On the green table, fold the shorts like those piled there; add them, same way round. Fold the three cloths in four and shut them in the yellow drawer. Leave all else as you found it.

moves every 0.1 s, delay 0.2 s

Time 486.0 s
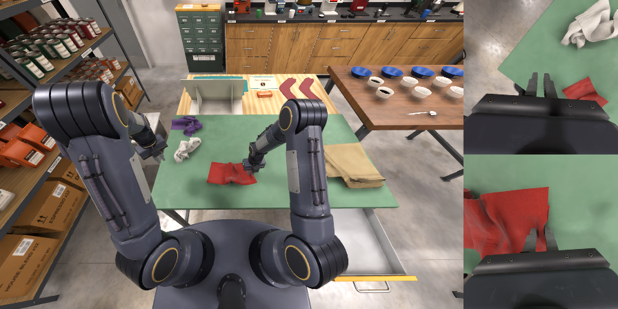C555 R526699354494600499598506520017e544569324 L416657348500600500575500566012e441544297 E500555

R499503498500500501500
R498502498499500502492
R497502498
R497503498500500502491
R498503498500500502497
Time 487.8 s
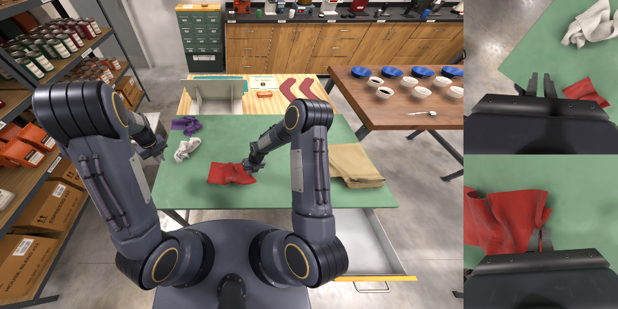C555 R524698353490599498597510520005e548570324 L415657347500600500575500566012e441544297 E500555

R492467497500500496500
R492468498
R491468497
R490468496
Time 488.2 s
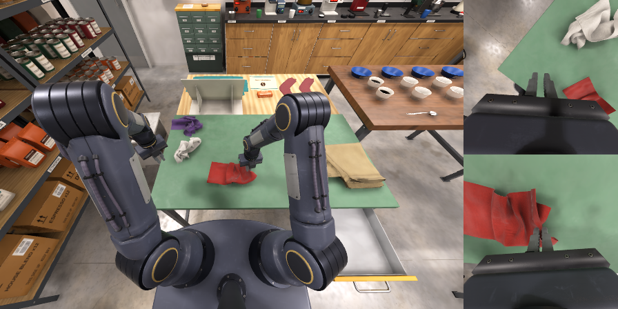C555 R521684352500600500598500520004e538560316 L416657347501600500575500566012e442544297 E500555

R490467497
R491468497
R491468497
R491467497
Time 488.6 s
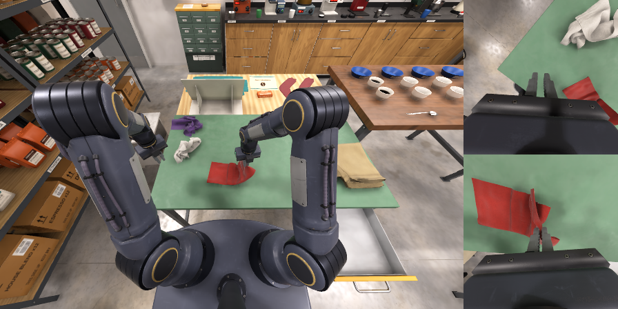C555 R516669351500600499598500520004e539550306 L416657347501600500575500566012e441544297 E500555

R492467498501501499500
R495467499
R497467499500502500500
R498467499
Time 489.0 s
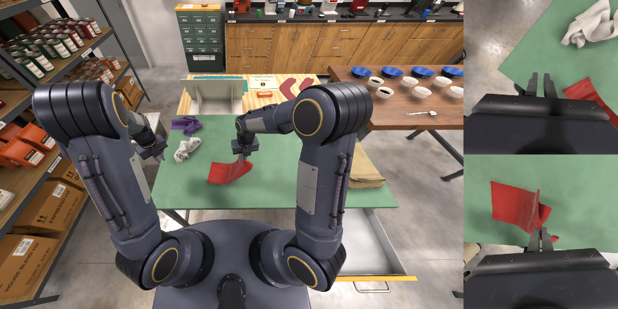C555 R513656351500600500598500519004e540545300 L416657347501600500575500566012e441544297 E500555

R498467499500502500500
R498467498500502500500
R498466498500502499500
R497466499500502499500
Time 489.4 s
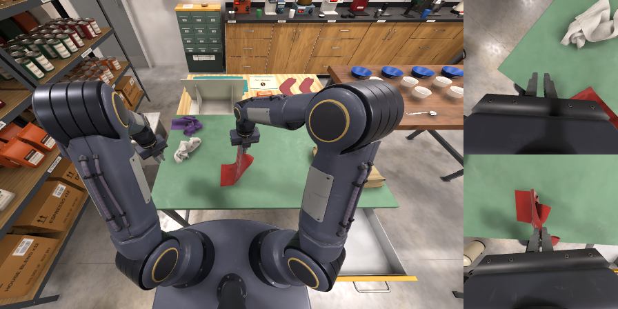C555 R511639350500600500599500516004e544540291 L416657348501600500575500566012e441544297 E500555

R497466499500502500500
R498466499500502500500
R498469499500502500500
R499481499
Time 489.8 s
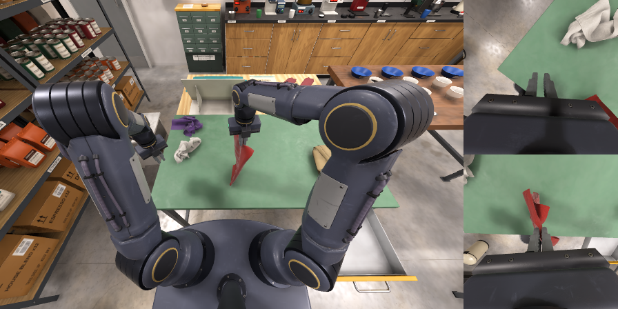C555 R510624350500600500599500513004e546537286 L416657348500600500575500566012e441544297 E500555

hold
hold
hold
hold
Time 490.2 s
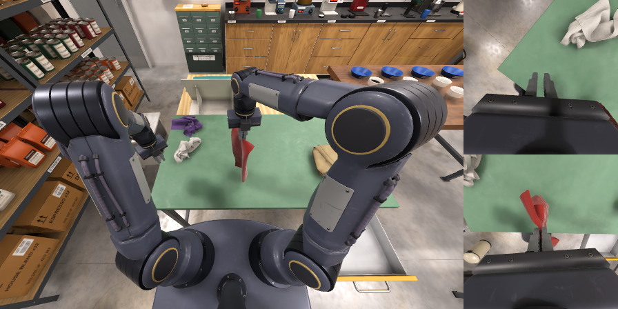C555 R510619350500600500599500512004e547537285 L416657348500600500575500566012e441544297 E500555

hold
R501500498
hold
hold
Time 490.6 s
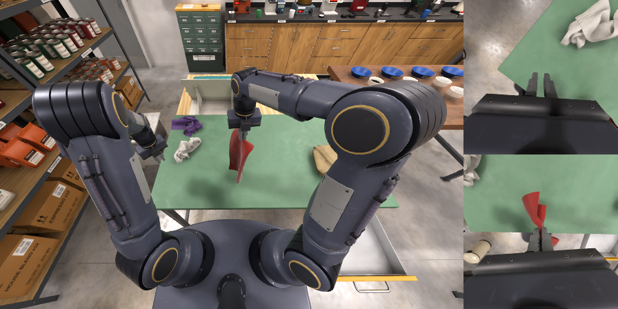C555 R510620350500600500599500512004e547537285 L416657348500600500575500566012e441544297 E500555

hold
hold
hold
hold
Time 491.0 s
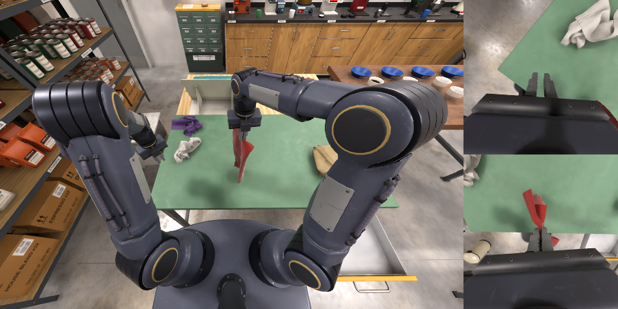C555 R510620350500600500599500512004e547537285 L416657348500600500575500566012e441544297 E500555

hold
hold
hold
hold
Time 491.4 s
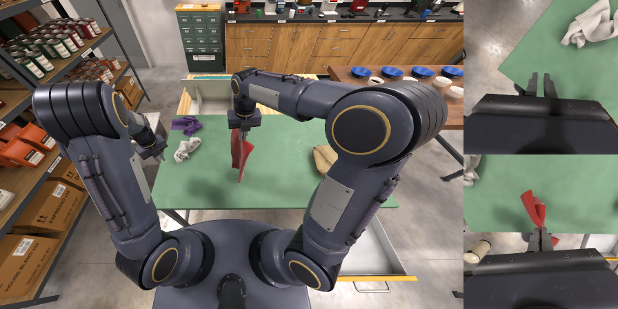C555 R510620350500600500599500512004e547537285 L416657348500600500575500566012e441544297 E500555

B497495500
B492487501
B487478501
B482470501
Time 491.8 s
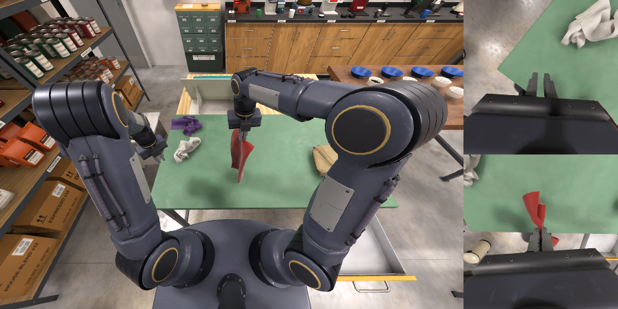C555 R510620350500600500599500512004e547537285 L416657347501600500575500566012e442544297 E500555

B478463502
B473455502
B471451502
B469448503
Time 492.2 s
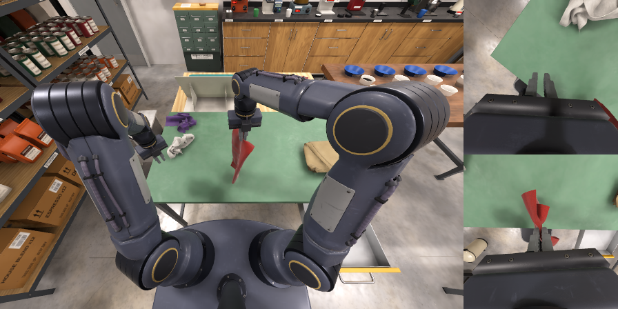C555 R510620350500600500599500512004e548537284 L416657347501600500575500566012e442544297 E500555

B466444503
B465441503
B465441502
B466443502
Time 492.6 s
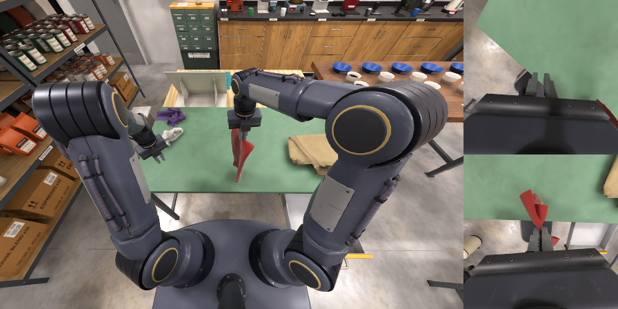C555 R510620350500600500599500512004e544537287 L416657347501600500575500566012e439544299 E500555

B468447503
B470450503
B474457502
B476461501
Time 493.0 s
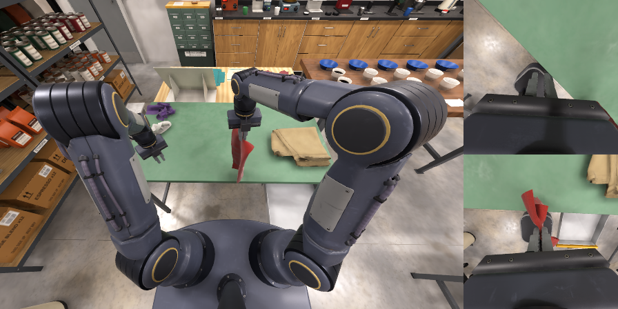C555 R509620350500600500599500512004e543537287 L415657348500600500575500566012e438544299 E500555

B481469501
B486477501
B492485501
B496493501
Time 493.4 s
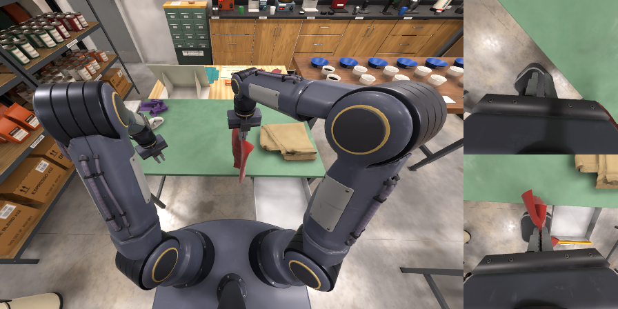C555 R509620350500600500599500512004e544537287 L415657348500600500575500566012e439544299 E500555

hold
hold
hold
hold
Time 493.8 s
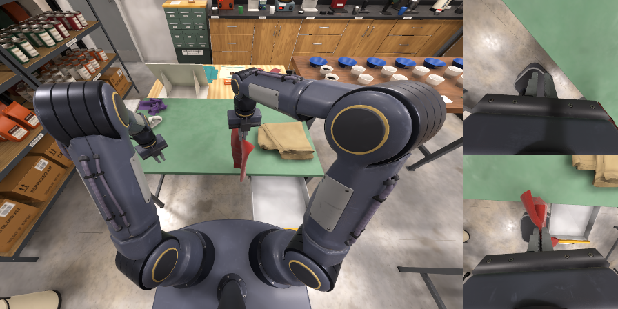C555 R510620350500600500599500512004e547537285 L416657348500600500575500566012e442544297 E500555

hold
hold
hold
hold
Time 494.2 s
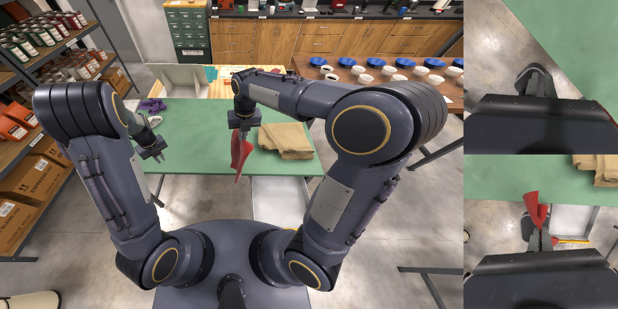C555 R510620350500600500599500512004e547537285 L416657348500600500575500566012e441544297 E500555

hold
hold
hold
hold
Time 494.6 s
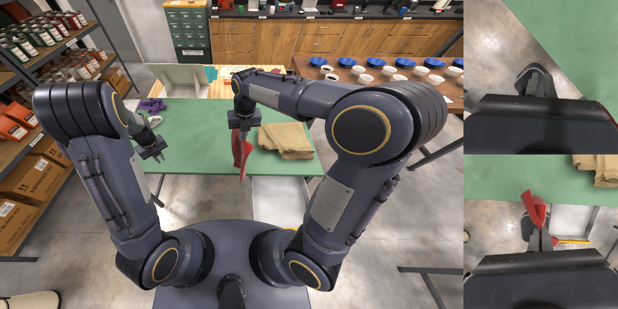C555 R510620350500600500599500512004e547537285 L416657348500600500575500566012e441544297 E500555

hold
hold
hold
hold
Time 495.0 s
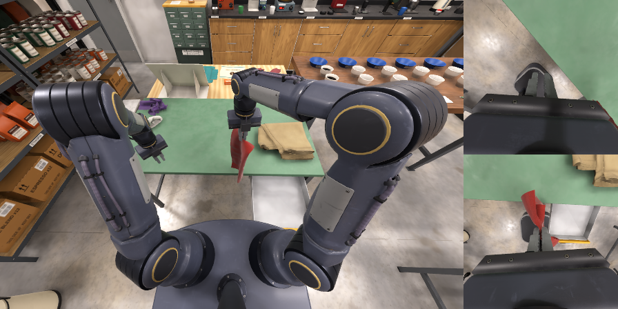C555 R510620350500600500599500512004e547537285 L416657348500600500575500566012e441544297 E500555

hold
hold
hold
hold
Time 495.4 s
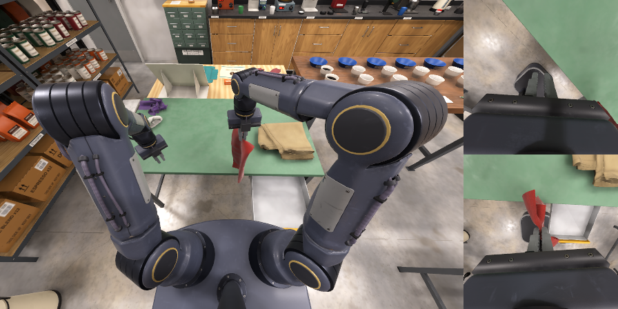C555 R510620350500600500599500512004e547537285 L416657348500600500575500566012e441544297 E500555

hold
hold
hold
hold
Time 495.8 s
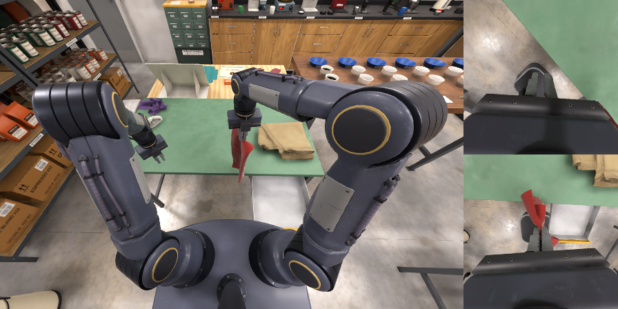C555 R510620350500600500599500512004e547537285 L416657348500600500575500566012e441544297 E500555

hold
hold
hold
hold
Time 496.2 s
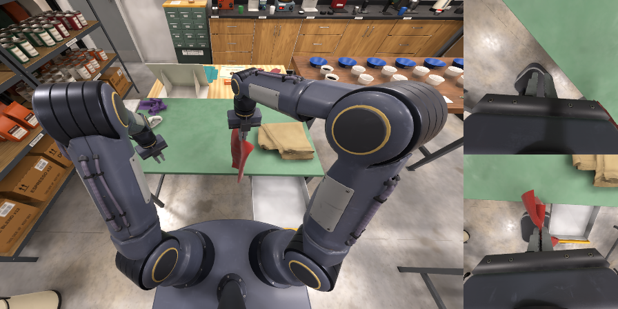C555 R510620350500600500599500512004e547537285 L416657348500600500575500566012e441544297 E500555

hold
hold
hold
R509504488500502500500
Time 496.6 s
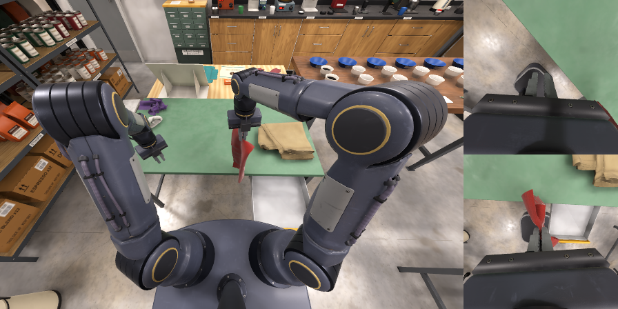C555 R510620350500600500599500512004e547537285 L416657348500600500575500566012e441544297 E500555

R518510478500503500500
R521511474501504500500
R521511474500504500500
R520511475500504500500
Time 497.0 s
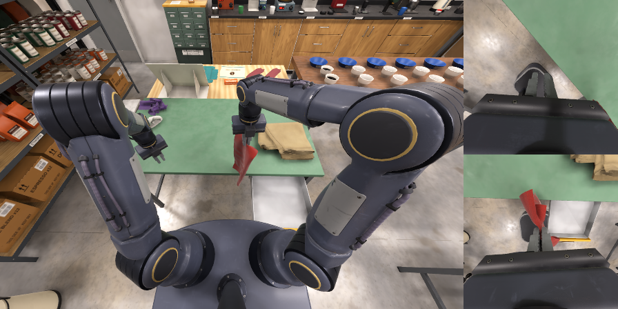C555 R515623344500600500600500509004e550535282 L416657347501600500575500566012e441544297 E500555

R520512476500504500500
R521512475500504500500
R521511475500504500500
R520510477500503499500
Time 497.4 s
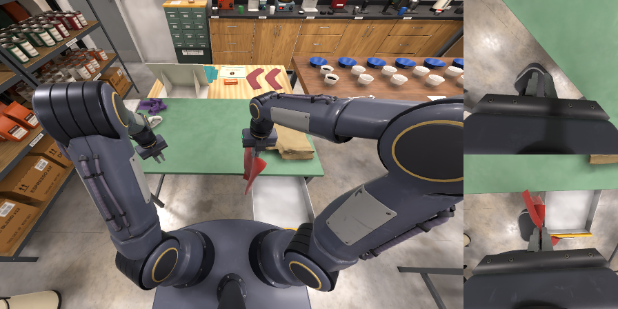C555 R523628334499600500600501503004e558533274 L416657348501600500575500566012e441544297 E500555

R520511479500503499500
R521510481
R522510483
R522510484
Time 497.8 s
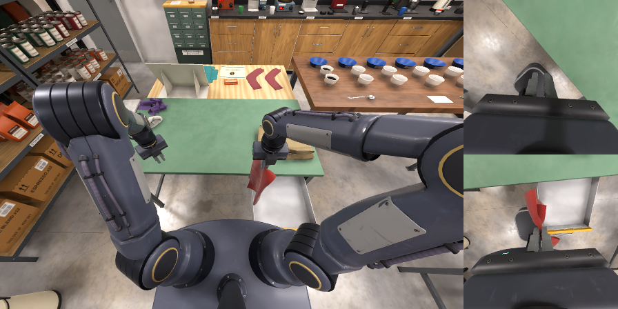C555 R533634324500600500600500499004e566533266 L416657348501600500575500566012e441544297 E500555

R520511485
R515515489
R508521494500500500500
R504525497
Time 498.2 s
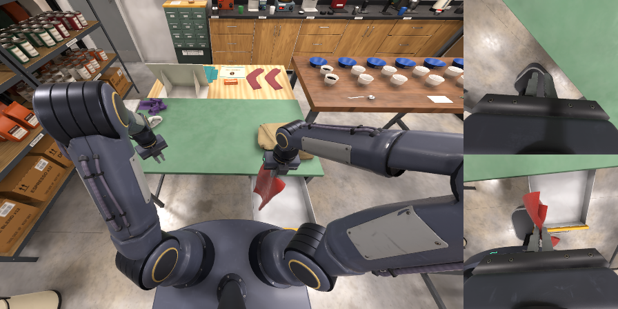C555 R541638318500600500600500498004e571533262 L415657348500600500575500566012e441544298 E500555

R502526499
R502527499
R503526498500500500500
R506522499
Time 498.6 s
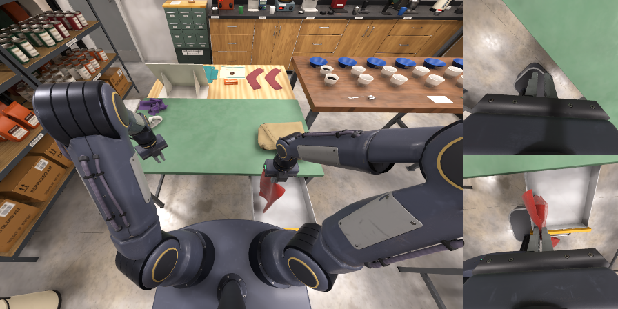C555 R543651318500600500600500499004e565534271 L415657348500600500575500566012e441544297 E500555

R509518499
R511516499
R512516499
R513514499
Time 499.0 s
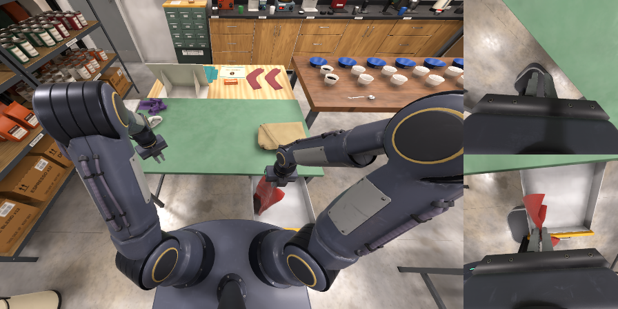C555 R546660317500600500600500499004e562535277 L415657348500600500575500566012e441544297 E500555

R515512499
R516511499500500500500
R516512499
R516512499
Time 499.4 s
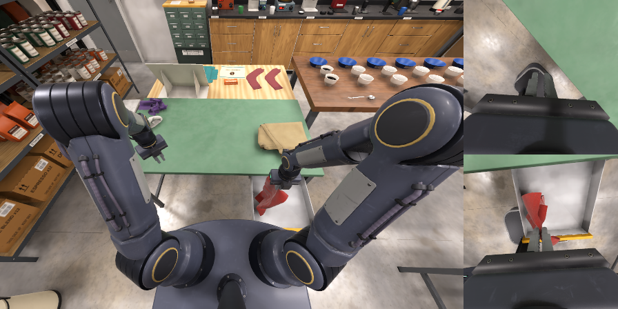C555 R553666318500600500600500499004e563537284 L415657348500600500575500566012e441544297 E500555

R515512499
R515511499
R516512499
R516512499
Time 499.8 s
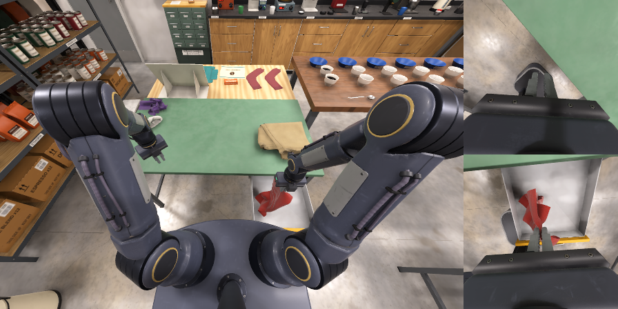C555 R560672317500600500600500499004e565540290 L415657348500600500575500566012e441544297 E500555

R516511499
R516511499
R516512499
R516512500
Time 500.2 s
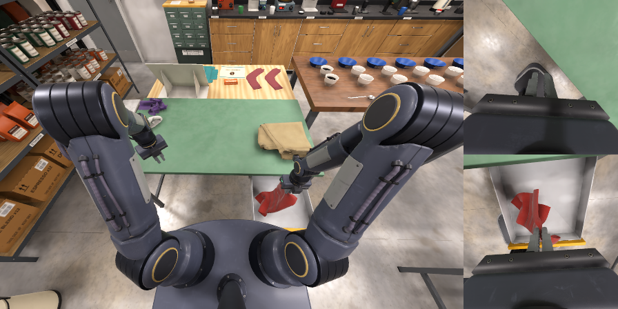C555 R566677317500600500600500499004e568543293 L415657348500600500575500566012e441544297 E500555

R515511499
R515511499
R516512499
R516512499
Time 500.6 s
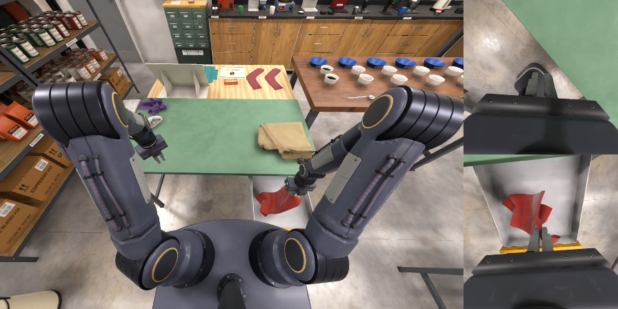C555 R573682317500600500600500499004e572547298 L415657348500600500575500566012e441544297 E500555

R515512499
R515512500
R516512499
R516511499
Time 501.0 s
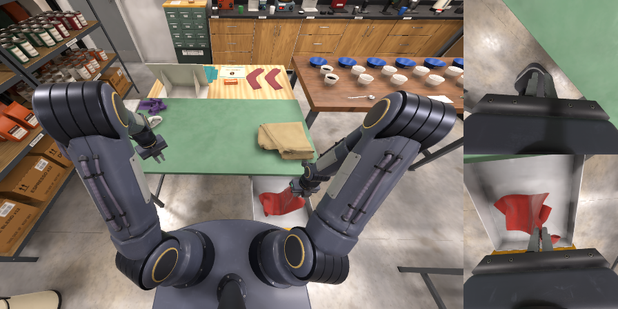C555 R581689318500600500600500499004e579553303 L415657348500600500575500566012e441544297 E500555

R515511499
R515511500
R516512500
R516512499
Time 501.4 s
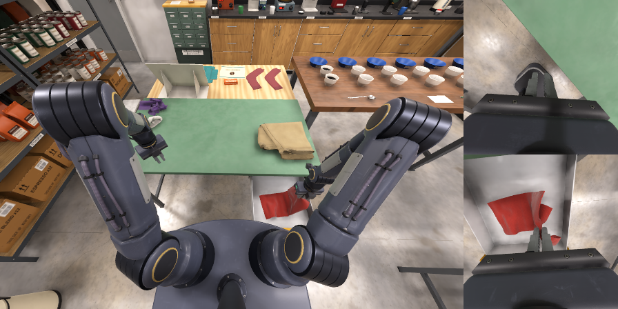C555 R587694318500600500600500499004e585558304 L415657348500600500575500566012e441544297 E500555

R514511499
R509506499
hold
hold
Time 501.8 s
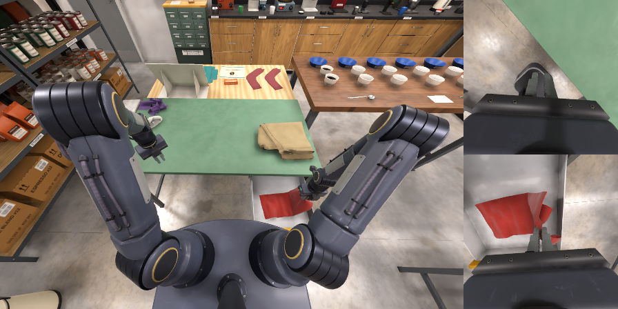C555 R593699318500600500600500499004e590562305 L415657348500600500575500566012e441544297 E500555

hold
hold
hold
hold
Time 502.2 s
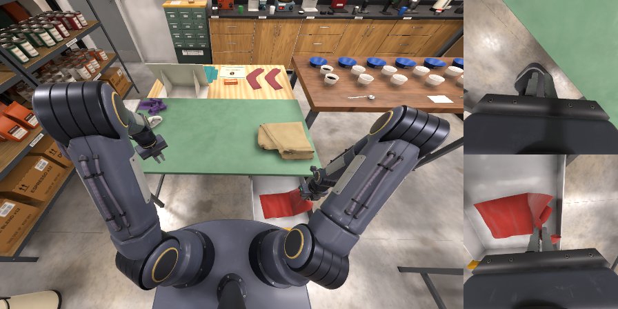C555 R593699318500600500600500499004e591563305 L415657348500600500575500566012e441544297 E500555

R499499500
hold
hold
hold
hold
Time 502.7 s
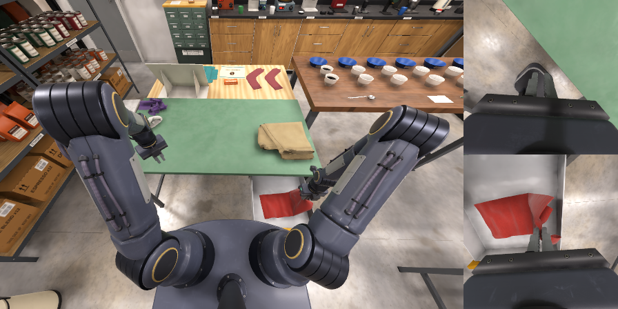C555 R593698318500600500600500499004e590563305 L415657348500600500575500566012e441544297 E500555

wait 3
R491500499500500501500
R482501499
R479502498500499500500
R479502498
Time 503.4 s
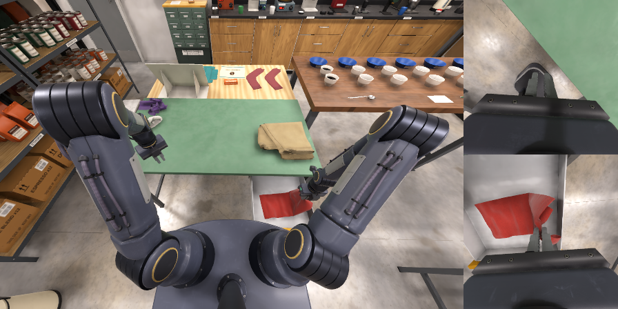C555 R590699318499600500600501499004e588563307 L415657348500600500575500566012e441544297 E500555

R480504499500499500500
R481506498
R482507498500499500500
R482507498
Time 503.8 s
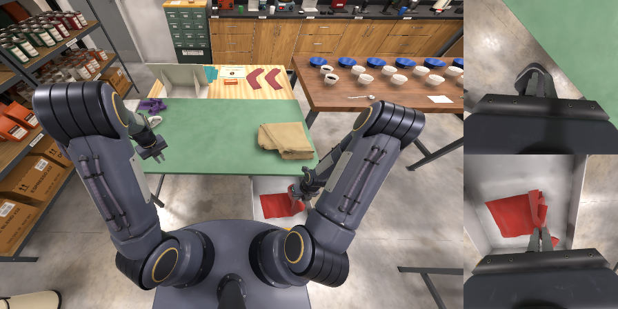C555 R583700318500600500600500501004e583563311 L415657348500600500575500566012e441544297 E500555

R481507499500499500500
R481507499
R482508498501499500500
R483510498501498500500
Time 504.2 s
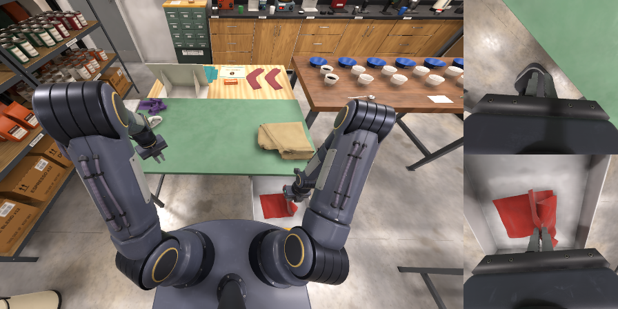C555 R575703317500600500600500502004e575567317 L415657348500600500575500566012e441544297 E500555

R484512498
R486513498500499500500
R487514498
R487515499500499500500
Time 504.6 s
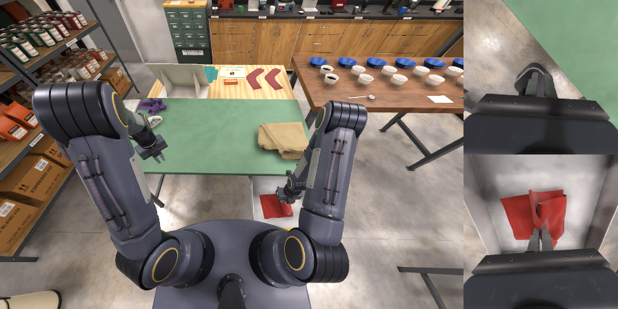C555 R567708317500600500600500504004e567572323 L415657347500600500575500566012e441544297 E500555

R487514499500498500500
R487514498
R487515498
R488516499
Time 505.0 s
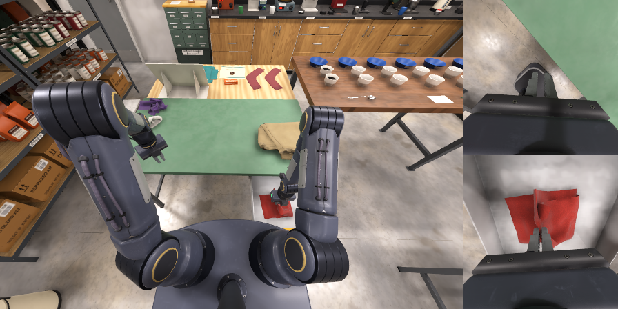C555 R561715316500600500600500507004e560579328 L415657347500600500575500566012e441544297 E500555

R489516499
R490515498
R494509499
hold
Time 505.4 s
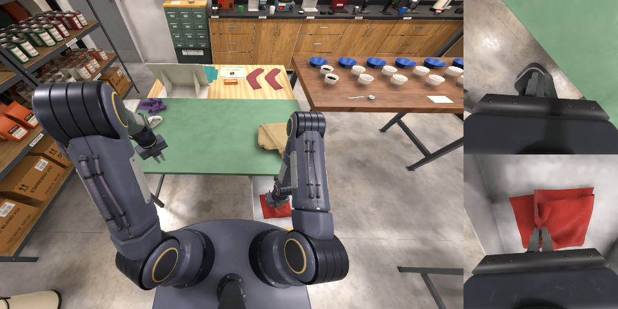C555 R556722316500600500600500507004e554587332 L415657347500600500575500566012e441544297 E500555

hold
hold
hold
hold
R498501499
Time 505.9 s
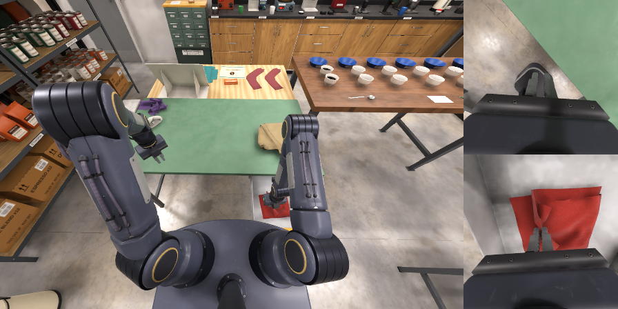C555 R554724316500600500600500507004e552590333 L415657347500600500575500566012e441544297 E500555

R496502499
R495502499500499500500
R496502499
R496503499
R495503499
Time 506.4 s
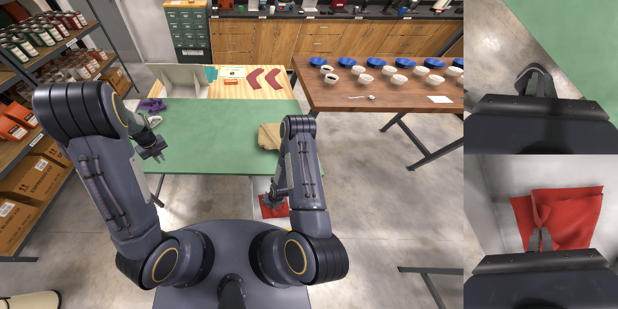C555 R553725316500600500600500508004e550591334 L415657347500600500575500566012e441544297 E500555

R495502499
R496502499
R498503499
R500504499
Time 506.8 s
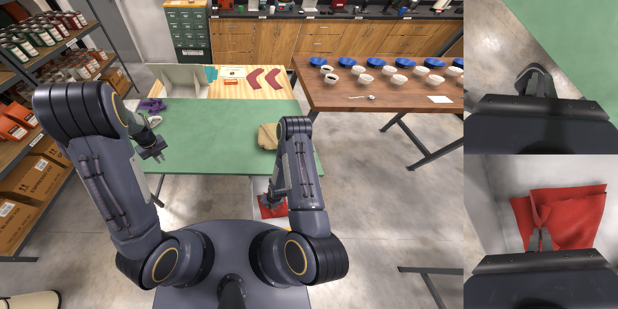C555 R551726316500600500600500508004e548592334 L415657347500600500575500566012e441544297 E500555

R500504499
R500504499
R500499499
hold
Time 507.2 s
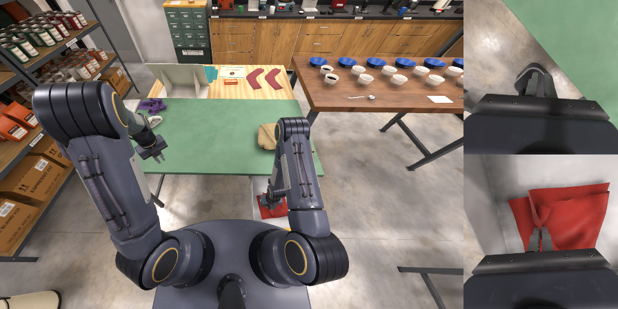C555 R550728316500600500600500508005e547594335 L416657347500600500575500566012e441544297 E500555

hold
R501500499
hold
hold
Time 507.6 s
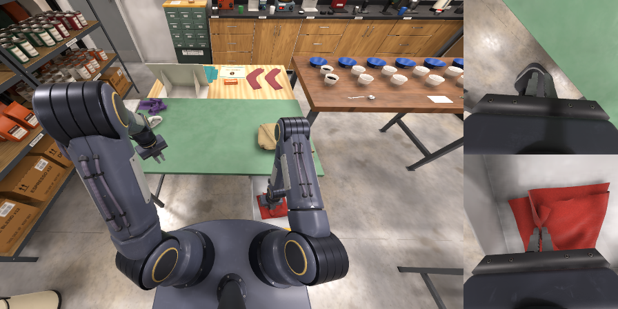C555 R550728316500600500600500508005e547593334 L415657347500600500575500566012e441544297 E500555

R500499499500500500514
R500497499
hold
hold
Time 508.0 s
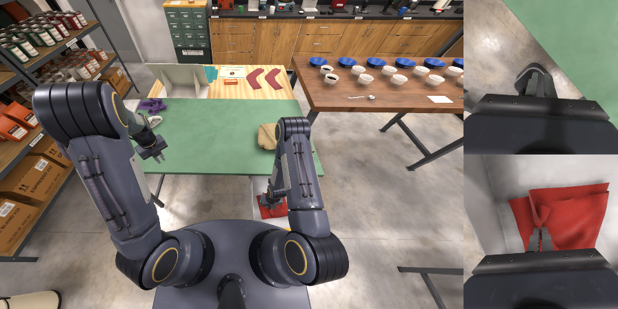C555 R550727315500600500600500508004e548593334 L415657347500600500575500566012e441544297 E500555

hold
R499500500
R496500499
R493499499
